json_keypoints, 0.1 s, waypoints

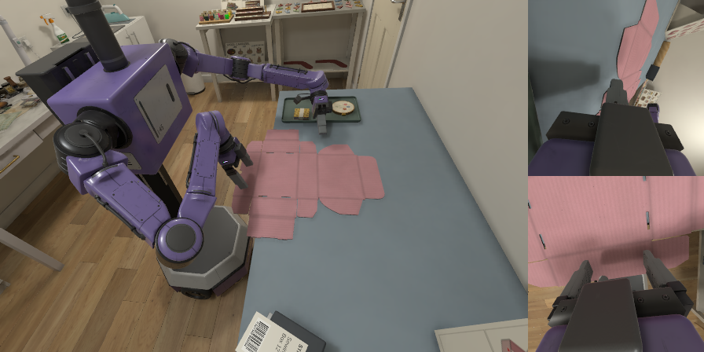R 352 -47 35, 35 -1 -94, 0 -100 1, 94. L 613 187 35, 12 -85 -51, 7 -50 86, 0. Base. Camera 544 -588 623, -16 66 -73, 99 13 -10
{"right": {"points": [310.1, -46.4, 148.0, 351.9, 9.8, 35.1, 351.7, -104.1, 35.8]}, "left": {"points": [598.7, 289.8, 95.9, 613.3, 182.4, 43.4, 611.9, 192.4, 26.2]}, "base": [0.0, 0.0, 0.000]}

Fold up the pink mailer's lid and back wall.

{"right": {"points": [306.5, -42.1, 103.8, 347.7, 14.3, -9.2, 347.5, -99.6, -8.7]}, "left": {"points": [597.0, 285.7, 95.1, 612.8, 178.7, 42.2, 611.5, 188.9, 25.0]}, "base": [-0.2, 0.0, 0.000]}
